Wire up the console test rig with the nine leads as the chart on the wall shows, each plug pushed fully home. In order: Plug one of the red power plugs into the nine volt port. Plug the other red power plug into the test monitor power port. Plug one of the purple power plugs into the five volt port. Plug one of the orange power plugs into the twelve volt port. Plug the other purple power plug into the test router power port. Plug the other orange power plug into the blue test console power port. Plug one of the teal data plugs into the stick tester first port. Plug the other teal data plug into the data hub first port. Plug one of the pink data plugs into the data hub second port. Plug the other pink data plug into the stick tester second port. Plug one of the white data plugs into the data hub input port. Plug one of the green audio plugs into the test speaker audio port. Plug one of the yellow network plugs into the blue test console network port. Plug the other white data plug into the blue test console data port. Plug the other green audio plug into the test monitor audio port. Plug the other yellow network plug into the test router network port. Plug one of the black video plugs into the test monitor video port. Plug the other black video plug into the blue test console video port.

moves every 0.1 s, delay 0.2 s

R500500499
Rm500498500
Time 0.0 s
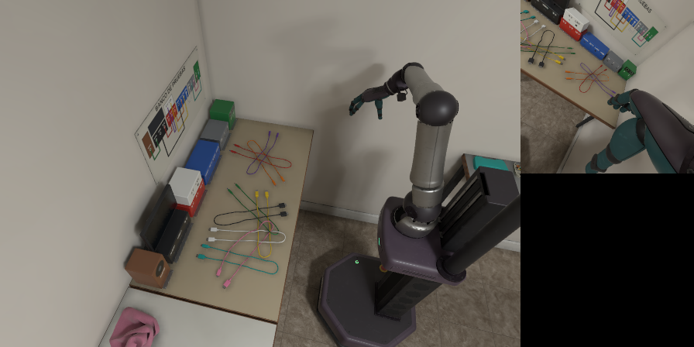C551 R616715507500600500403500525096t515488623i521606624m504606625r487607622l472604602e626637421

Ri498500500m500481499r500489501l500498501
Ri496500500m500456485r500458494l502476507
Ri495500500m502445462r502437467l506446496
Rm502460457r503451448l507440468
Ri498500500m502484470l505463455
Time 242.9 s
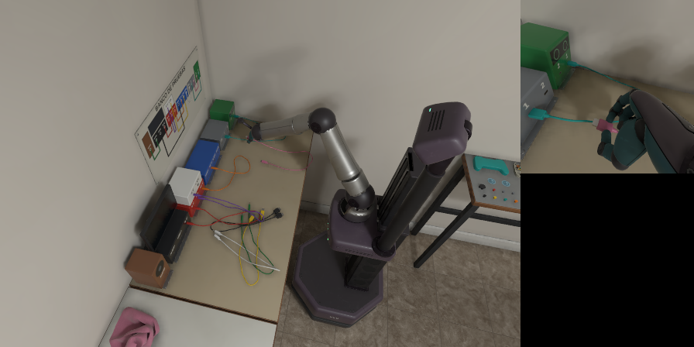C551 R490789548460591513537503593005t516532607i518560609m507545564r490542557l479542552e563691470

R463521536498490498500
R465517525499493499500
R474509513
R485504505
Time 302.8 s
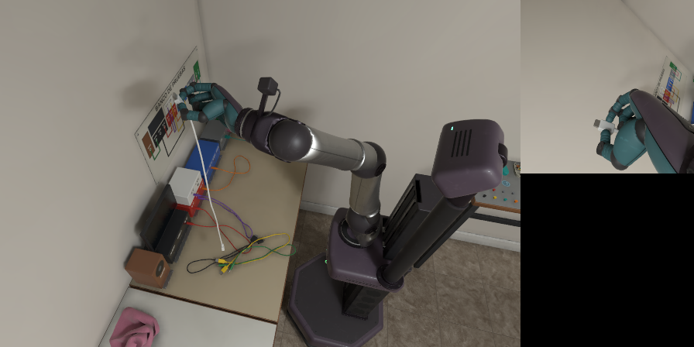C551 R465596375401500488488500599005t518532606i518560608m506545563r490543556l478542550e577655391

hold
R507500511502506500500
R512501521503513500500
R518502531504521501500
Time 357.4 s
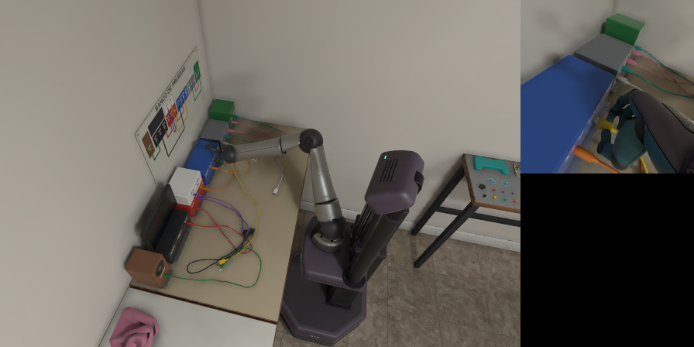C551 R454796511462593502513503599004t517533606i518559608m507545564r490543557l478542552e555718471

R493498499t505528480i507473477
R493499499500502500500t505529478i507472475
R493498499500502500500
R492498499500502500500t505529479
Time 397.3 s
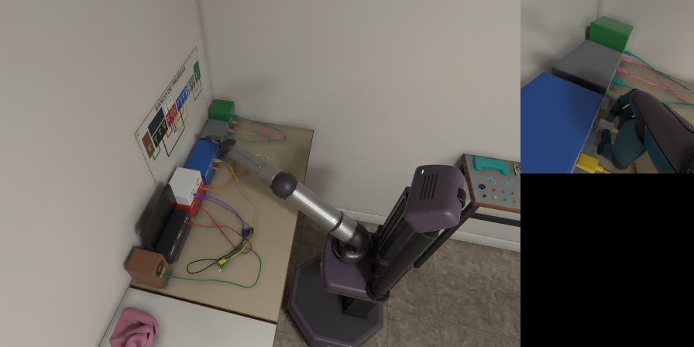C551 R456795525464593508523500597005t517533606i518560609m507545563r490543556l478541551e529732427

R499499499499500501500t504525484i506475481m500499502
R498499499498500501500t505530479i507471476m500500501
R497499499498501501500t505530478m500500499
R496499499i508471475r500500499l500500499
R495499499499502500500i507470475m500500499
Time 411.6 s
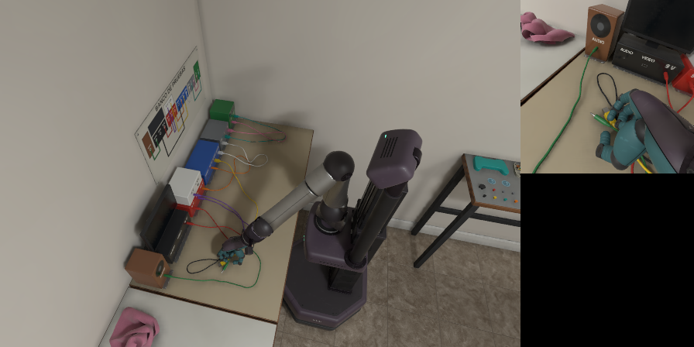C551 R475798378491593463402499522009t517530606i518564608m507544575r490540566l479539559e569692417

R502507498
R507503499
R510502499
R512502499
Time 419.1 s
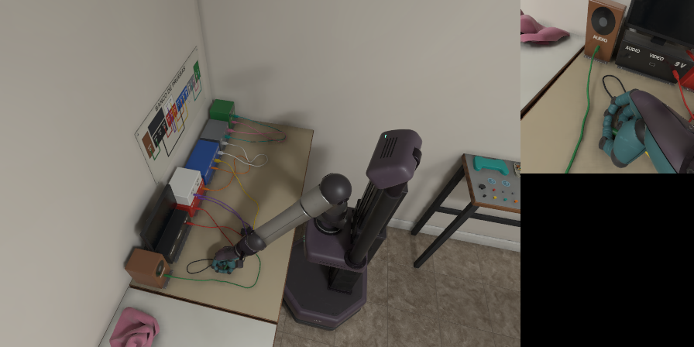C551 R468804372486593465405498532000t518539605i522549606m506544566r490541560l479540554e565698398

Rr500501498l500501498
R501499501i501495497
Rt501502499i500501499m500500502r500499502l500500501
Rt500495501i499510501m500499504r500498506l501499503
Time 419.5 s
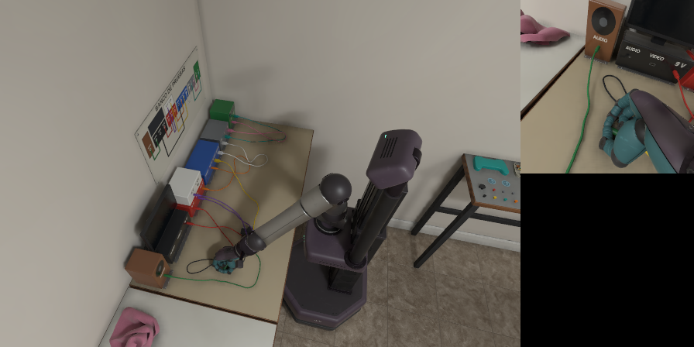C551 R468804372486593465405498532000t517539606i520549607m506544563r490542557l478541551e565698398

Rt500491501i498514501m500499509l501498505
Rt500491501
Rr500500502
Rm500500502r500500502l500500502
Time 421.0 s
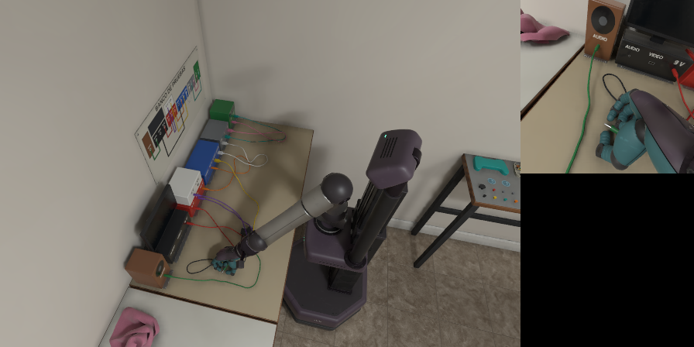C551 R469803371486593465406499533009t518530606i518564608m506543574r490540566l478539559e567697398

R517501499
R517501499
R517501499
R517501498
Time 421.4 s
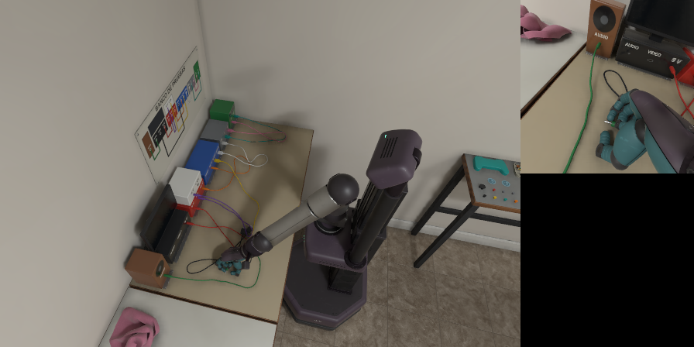C551 R474803371486593466406498533009t518530606i518564608m506543574r490540566l479539560e571697397

R516500498
R516500499
R516499499
R513495499
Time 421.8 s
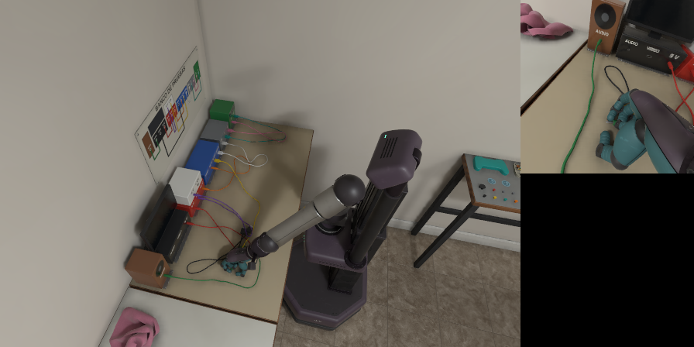C551 R479804370486593466406498533009t518530606i518564608m506543574r490540566l479539560e576697397

R508488500
R503486503500498500500
R500489506500496500500
R498493510500494499500
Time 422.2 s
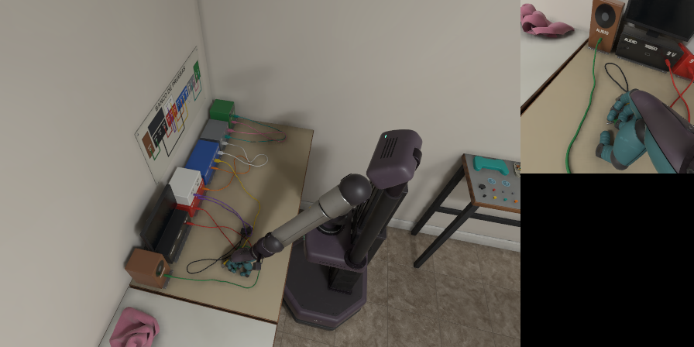C551 R484803370486593465406498533009t518530606i518564608m506543574r490540566l479539560e580696398

R497495511500493499500
R497496511500492499500
R497496511500492500500
R498496511499492500500
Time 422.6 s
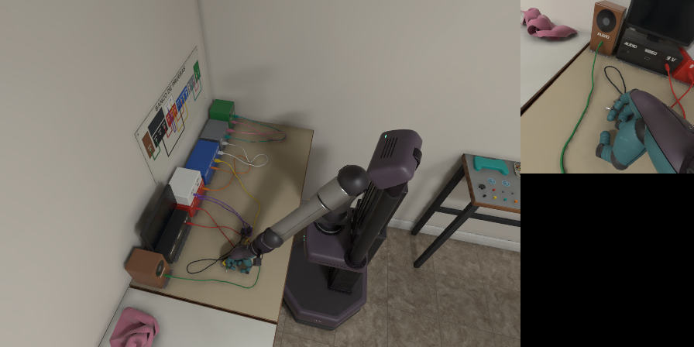C551 R483800372489593465404499528009t518530606i518564608m506543574r490540566l479539560e578694405

R498495511499493500500
R498496512499493500500
R497495512500493500500
R497496511500492500500
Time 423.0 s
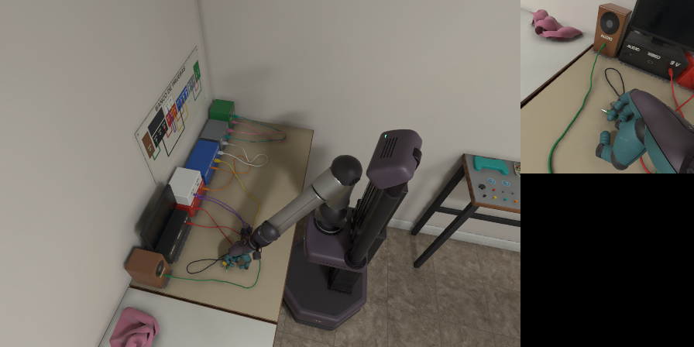C551 R482799375492593463402500519009t518530606i518564608m506543574r490540566l479539560e574692414

R497495511500492500500
R497496511500493500500
R498495511500493500500
R498495509500494500500
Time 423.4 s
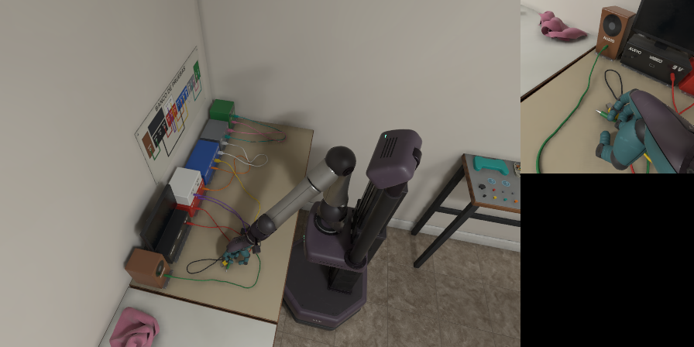C551 R481798379496593463401500511009t518530606i518564608m506543574r490540566l479539560e571691423

hold
hold
hold
hold
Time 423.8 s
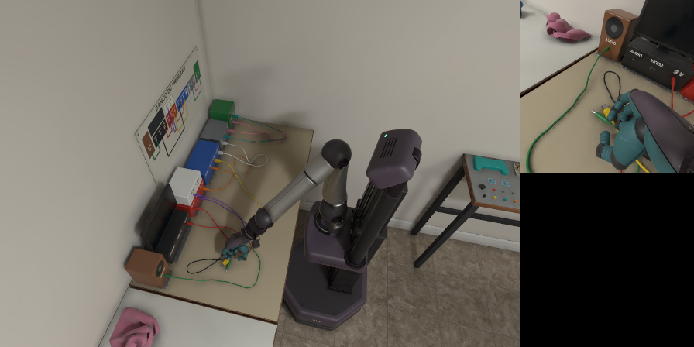C551 R480796382498593463400500504009t518530606i518564608m506543574r490540566l479539560e569691430

hold
R499502500500502501500
R497503498500503503500
R496503494500504504500
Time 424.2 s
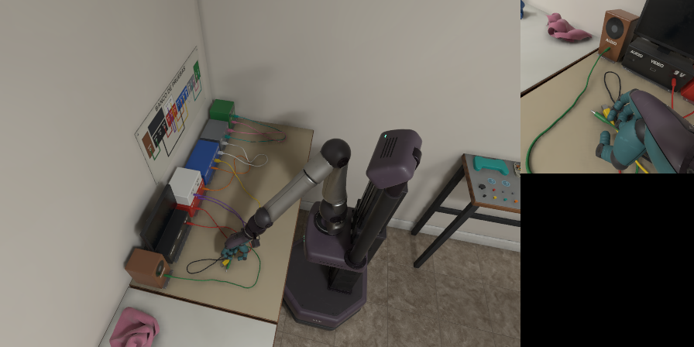C551 R480796382498593463400500504009t518530606i518564608m506543574r490540566l479539560e569691430

R495503493500504504500
R495504493500505504500
R495503494500505505500
R494504493500506506500
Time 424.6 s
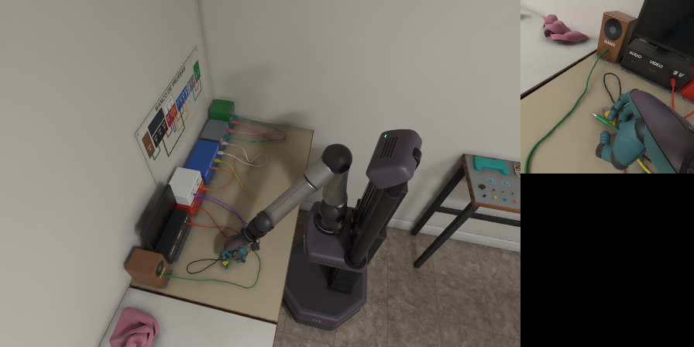C551 R479798380494593463400496508009t518530606i518564608m506543574r490540566l479539560e569691424

R493504491501507508500
R491505490501508508500
R490506489502508509500
R491509491501506508500
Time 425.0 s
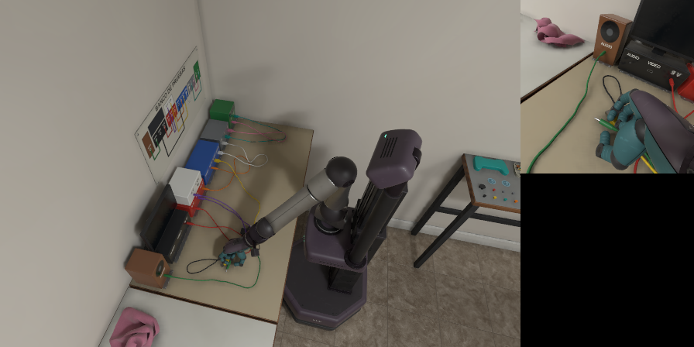C551 R476800377486592464402490515009t518530606i518564608m506543574r490540566l479539560e571693411

R494511495501505506500
R499508501
R502505506
R504501509
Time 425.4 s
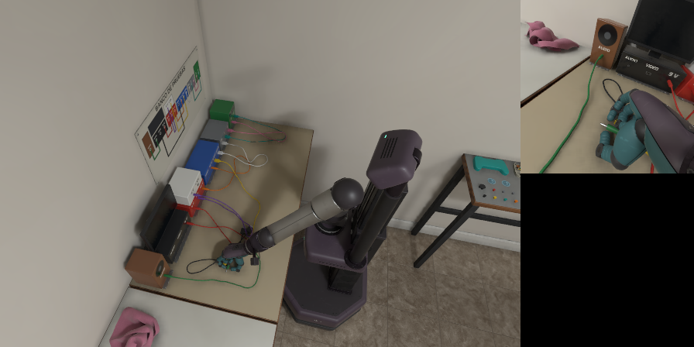C551 R473803374476591467404482521009t518530606i518564608m506543574r490540566l479539560e574698394

R504500511500500501500
R504500511
R504500509
R503500506t499500500
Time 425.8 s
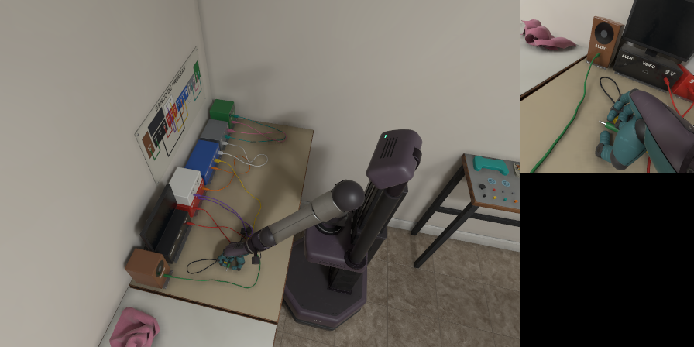C551 R474803377475591467404481522009t518530606i518564608m506543574r490540566l479539560e574699393

hold
hold
hold
R501500504
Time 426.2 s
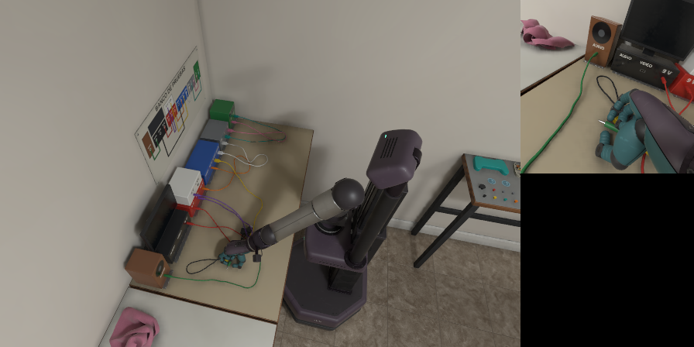C551 R475803378474591467404481522009t518530606i518564608m506543574r490540566l479539560e574698394

R501500507
R501500510
R501500511t499505500i501495500
R499500509
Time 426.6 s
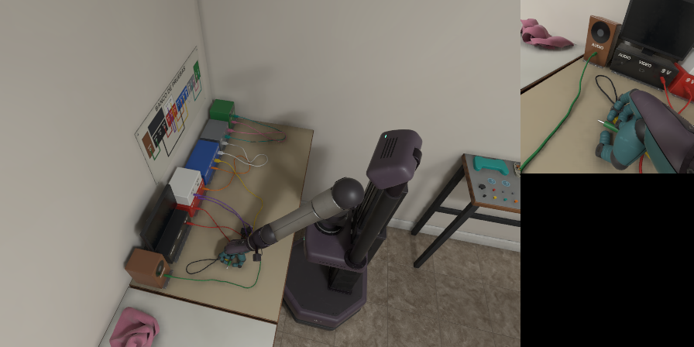C551 R475803380475591467404481522009t518530606i518564608m506543574r490540566l479539560e574698394

R496500507t500504500i501495500
Rt500502500i500495500
Ri500495500
Rt500502500i500495500
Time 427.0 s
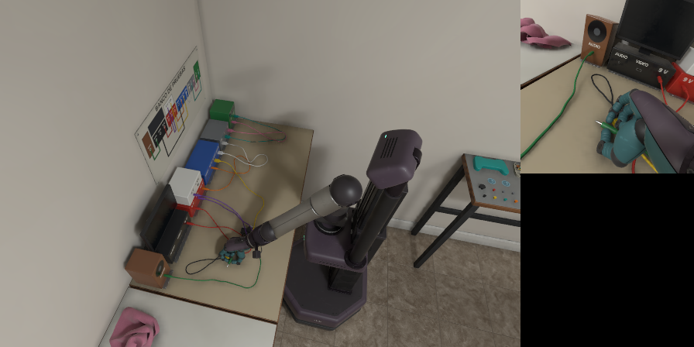C551 R474803382475591467404481522002t518534606i519559608m506543574r490540566l479539560e573697396

Rt500499499i500499499
Rt500502498i500497498m500500498r500500498l500501498
Rt500506496i501495496m500500497r500500497l500500497
Rt501507497i501494497m500500497r500500497l501500497
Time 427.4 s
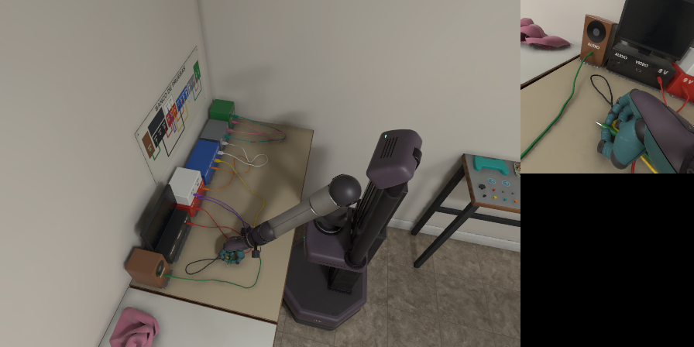C551 R473803382474591467404481522000t518534606i519556608m506543574r490540566l479539560e572697397

Rm500500497r500500497l501500497
Rt501504498i501496499m500500497r500500497
Rm500500497r500500497l500500498
Rt501505498m500500497r500500497l500500498e498499504
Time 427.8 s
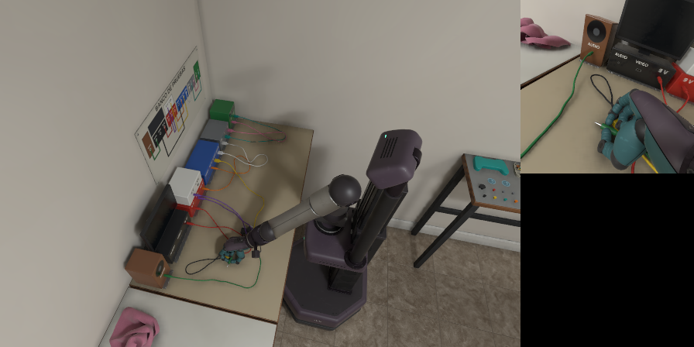C551 R473803382474591467404481522000t518535606i519555607m506544570r490540562l479539556e572697396

R500500500t500504498m500500497l500501498e496497508
Ri500497498m500500497r500501498l500501498e494496513
Ri500496498e493495514
Rt501505498i501495498m500501498r500501498l500501499e493495515
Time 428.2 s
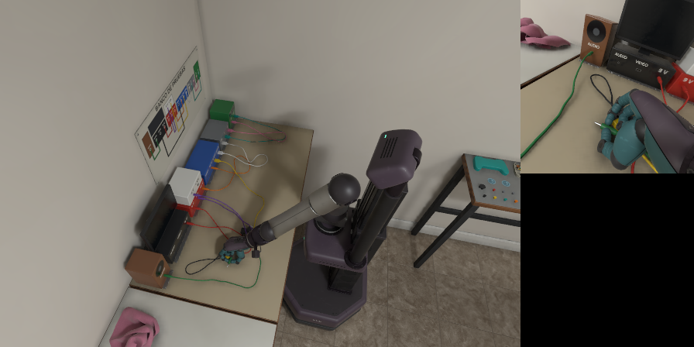C551 R473803382474591467404481522000t518535606i519555608m507544566r490540559l479540553e572697398

Rt501504498i501496498l500501499e493495515
Rt501505498i501495498m500501498r499501499l500501499e493496516
Rt500504498i500496498r499501499l500501499e493496516
Rt500503499i500497499m500501500r499502499e493496516
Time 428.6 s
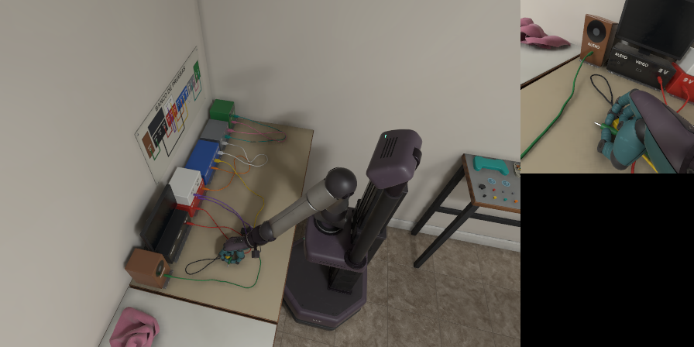C551 R473803382474591467404481522000t518535606i519555608m507545564r490541557l478541552e570695402

Rt500504498i500496498m500500501r500501500e492497516
Rt501503499i501497499e492497516
Rl501499501e492497516
Rt501504498i501496498e492498517
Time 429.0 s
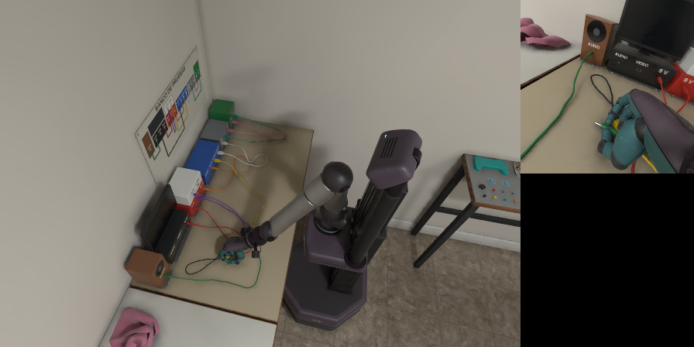C551 R473803382474591467404481522000t518535606i519555608m507545563r490542556l478542551e567694408

Rt500503499i500497498e492498517
Rm500500501e492498517
Rr500500501e492498517
Rt501504498i501496498r500501500e491499517
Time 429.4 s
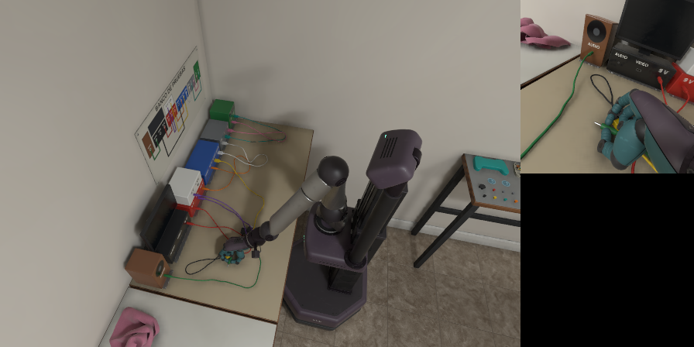C551 R473803382474591467404481522000t518535606i519555608m507545564r490542557l479541552e565693413

Rt501505498m500500499e491499517
Rt501504498r500501499l500501499e491500517
Rt500503499i500497499r500500499e491500517
Rm500500501r500499500l500500501e491501517
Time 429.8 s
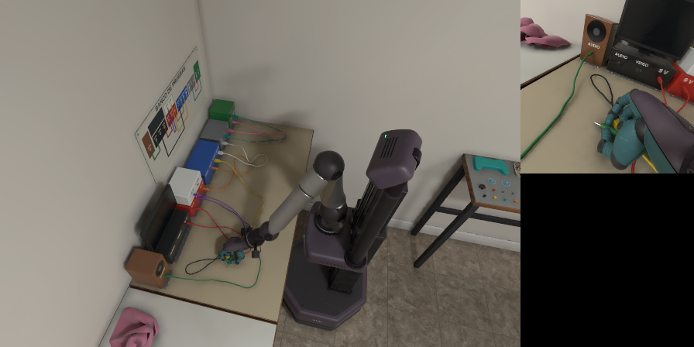C551 R473803382474591467404481522000t518535606i519555608m507545564r490543557l479541552e562693418

R501497500i500497498e494500516
R500489501t500504498i501496497l500499501e504498512
R497480501500502500500m500500499l500500499
R493474501500508499500t500503499i500497499
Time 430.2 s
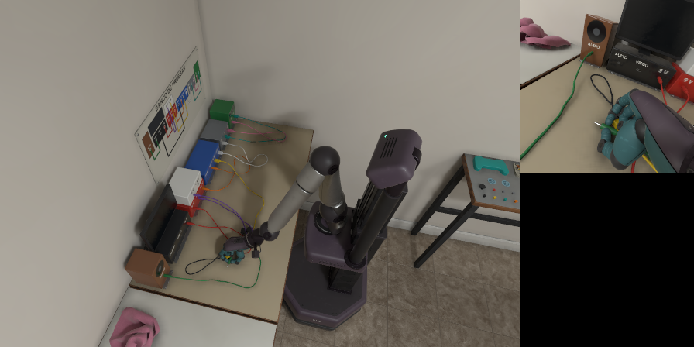C551 R473803382474591467404481522000t518535606i519555608m507545564r490542557l478541552e559693424

R490475500499514499500m500500501l501500500
R487479500499519498500
R485484501499523497500r500500501
R483488501499525497500
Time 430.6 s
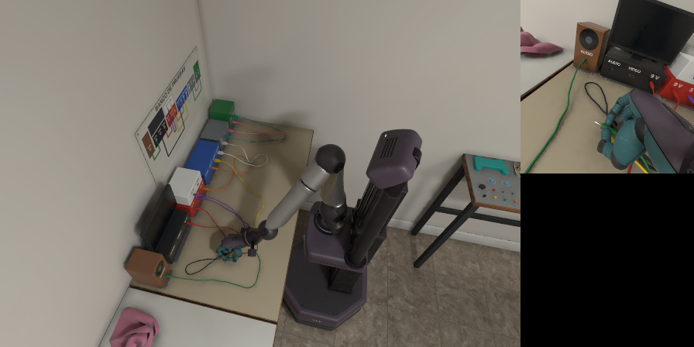C551 R471796382472591469407482531000t518535607i519555608m507545564r490542557l478541552e564692425

R483492501498525496500
R482495501498525497500t501504498i501496498
R481496501498525497500
R480497500498526498500
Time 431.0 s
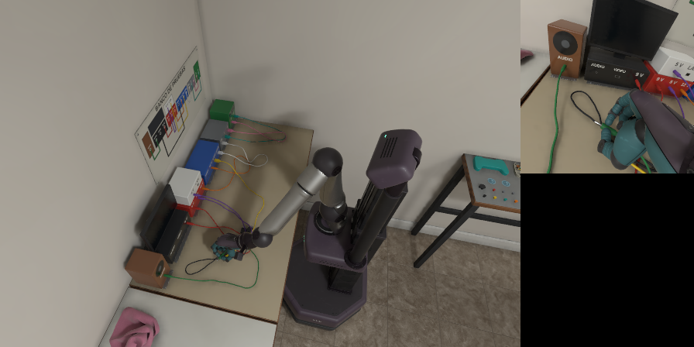C551 R465792383468592476418485555000t518535607i519555608m507545565r490542558l479541552e561693422

R480498500498526498500
R480499500498526498500
R479499501498525498500
R479499501497525498500
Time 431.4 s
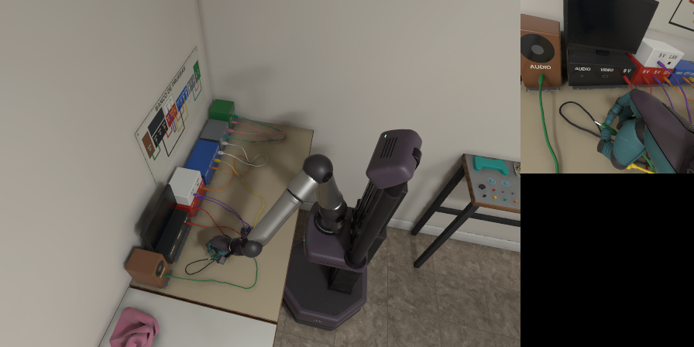C551 R458791383464592484436489576000t518535607i519555608m507545565r490542558l479541552e553696417

R479499501497525499500
R479500501497525499500
R479500500497525499500
R479501500497525499500
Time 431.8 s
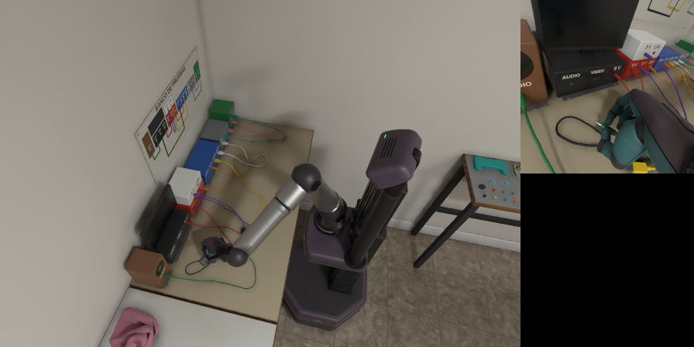C551 R451791383463592491460493591000t518535607i519555608m507545565r490542558l479541552e544701412

R480503500497525500500
R480505501497525500500t500504498
R481507501497525500500
R481507502497525500500
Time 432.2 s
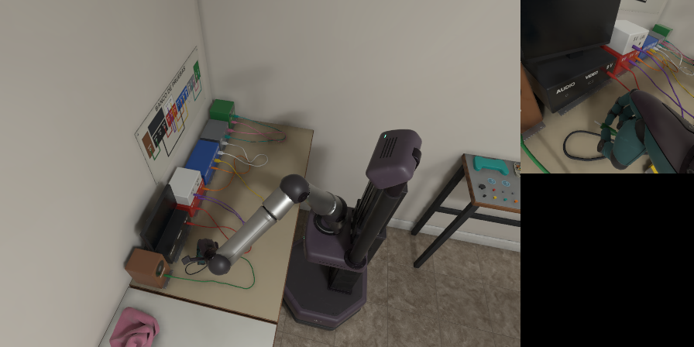C551 R444792383463593498484496599000t518535607i519555608m507545565r490542558l479541552e534708406

R480507503497524500500
R478506505498519500500
R478505506499513500500t501505498i501495497r500500499
R484503505t501504498i501496497m500500499
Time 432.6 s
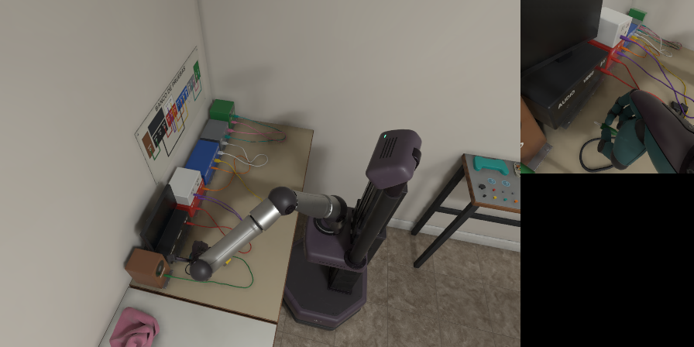C551 R437795384463593506515499599000t518535606i519555608m507545565r490542558l479541552e525718401

hold
hold
Ri500496498m500500501
hold
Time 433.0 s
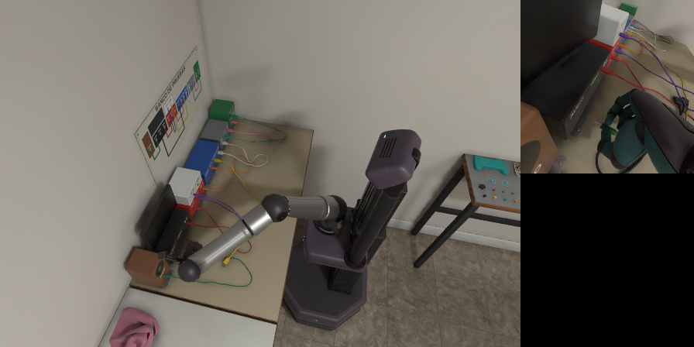C551 R432796385464593509523500597000t518535606i519555608m507545564r490542557l479541552e519726399

hold
hold
hold
hold
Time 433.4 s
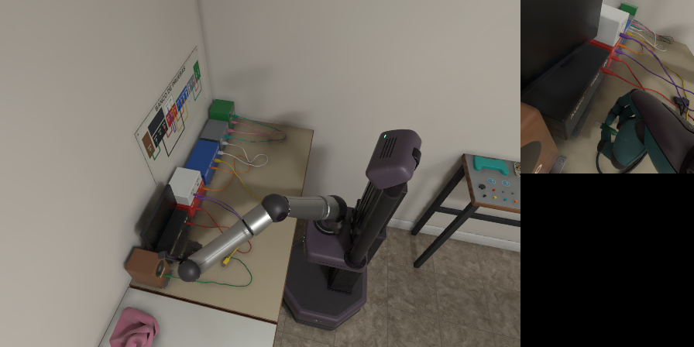C551 R432796385464593509523500597000t518535606i519555608m507545565r490542557l479541552e519726399

R510500506499500499500
R521502512499500497500
R535504520498500494500
R545506525498500492500
R549509527497500491500i501495497r500500501
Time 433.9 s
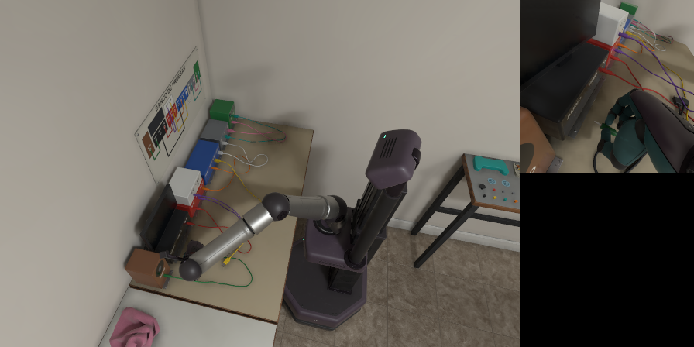C551 R434796386465593508523500597000t518535607i519555608m507545565r490542557l479541552e520724400

R548511526497500491500t500505498m500500499r499500500
R538513521498500493500t500506498i501494497r499501499
R527514514t500505498i501495497m500500499r500501499
R515511508t500502499i500498499r501500500
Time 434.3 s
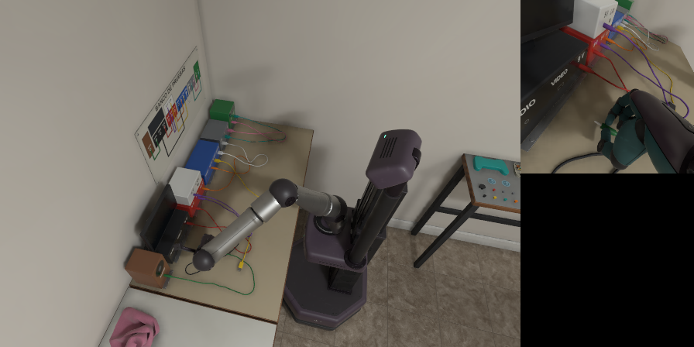C551 R446799393472596506522500597000t518535607i519555608m507545565r490542558l479541552e526714408

Rt500499500i500501500m500500501
R503501502500501499500t500496500i499504500
Rt500494501i499506500
R501499501t500496500i499507500m500500502r499500503l500499503
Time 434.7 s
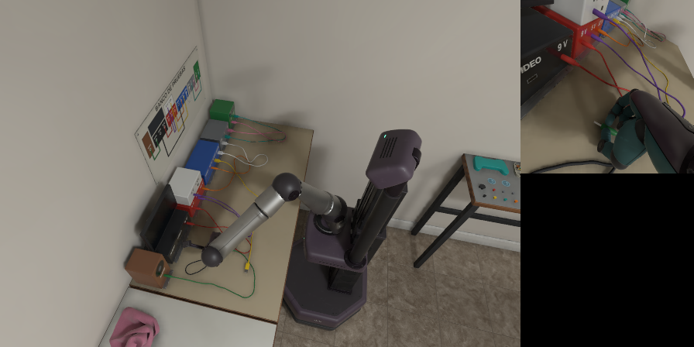C551 R455803398477597505522500598000t518535607i519555608m507545564r491542557l479541552e528711410

Rt500499500m500500506r499499504
Rt500501499m500499507
Rr500500502l500500502
Rm500499503r500500502
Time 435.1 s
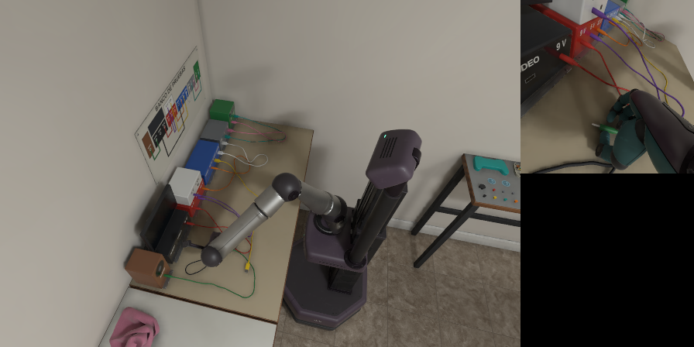C551 R455803398478597505523500597009t518530607i518562608m507544568r490542560l478540554e528712410

Rr500500502l500500502
Rm499500502r500500502
Rr500500502l500500502
hold
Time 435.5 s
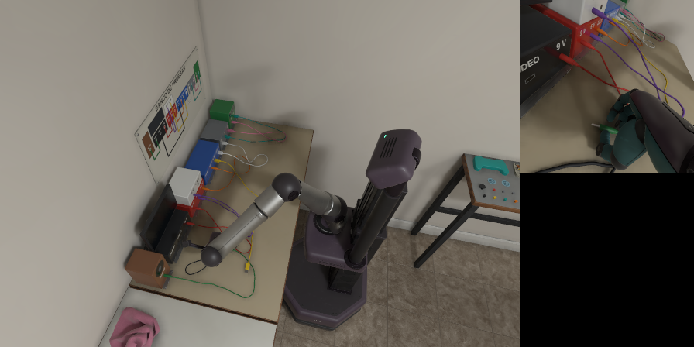C551 R455803398478597505523500597008t518531606i518563608m507543573r490541563l478540557e528712410

hold
R503489500t500499500i500501500r500499501
R506479499500500501500l501499501
R512474497501501506500r500499501
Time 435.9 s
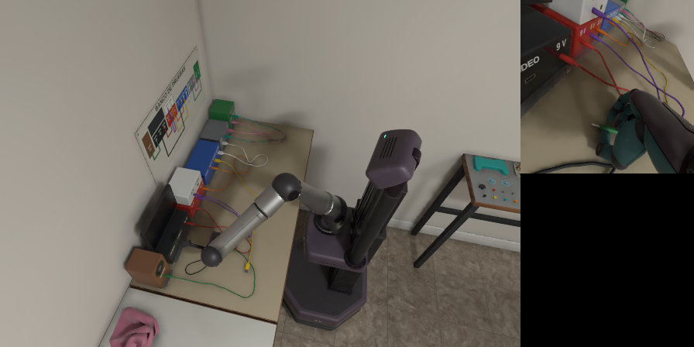C551 R455803398478597505523500597008t518531606i518563608m506543574r490541565l478540558e528712410

R516479496503502511500
R518489495503503512500
R517498495503503511500
R513502497502502507500
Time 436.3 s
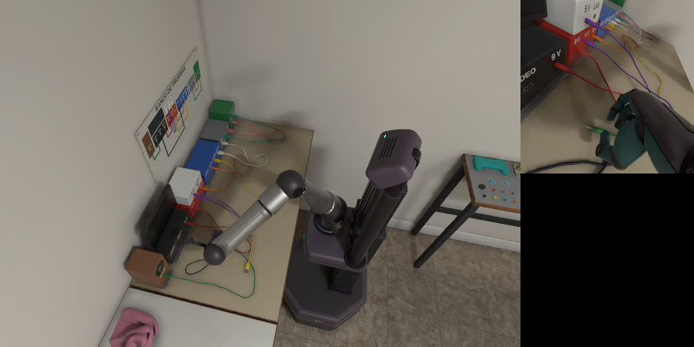C551 R458797397473596506524500597009t518530606i518564608m506543574r490540566l479539559e532708411

hold
hold
hold
hold
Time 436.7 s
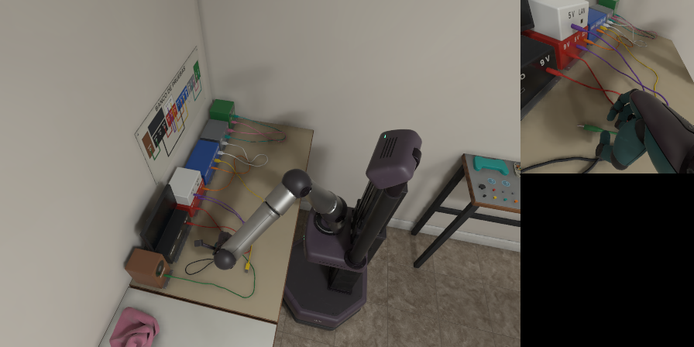C551 R461796396464593510526500597009t518530606i518564608m506543574r490540566l479539559e536706410

R493507503501493500500
R486514505501487500500
R483521507501485500500
R487521505501488500500
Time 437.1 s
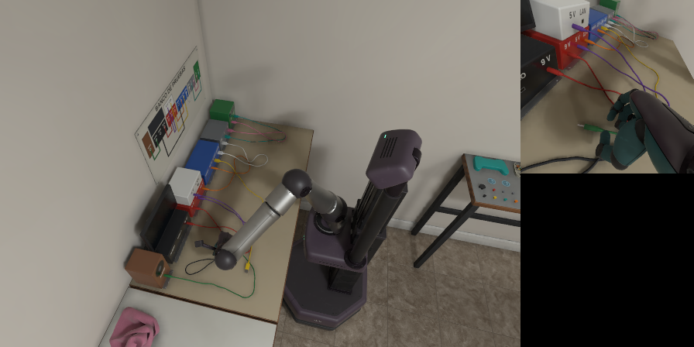C551 R461798396463593509523500597009t518530606i518564608m506543574r490540566l479539559e536706410

R494515503e496504496
R498507501
hold
hold
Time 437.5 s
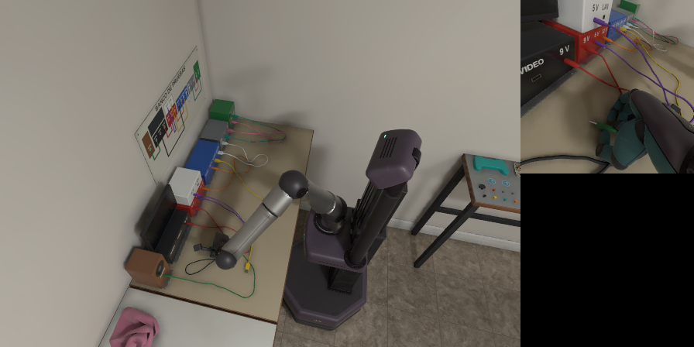C551 R456804398463593506511498599009t518530606i518564608m506543574r490540566l479539559e534707410

hold
hold
Rt500505500i501495500
hold
Ri501494500
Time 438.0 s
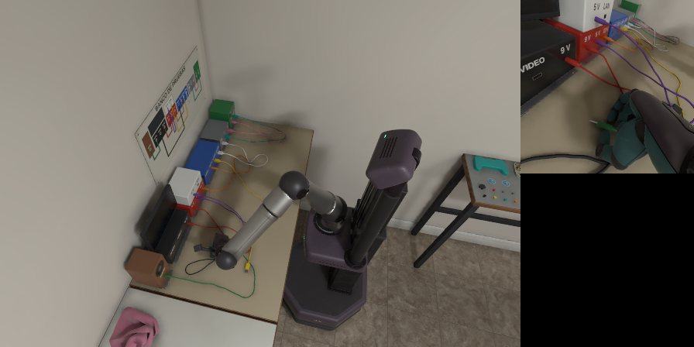C551 R456804398463593505510498599009t518530606i518564608m506543574r490540566l479539559e534707409

Ri500494500
Ri500494500
Rt499501500i500494499
R501500501t500499499i500498498
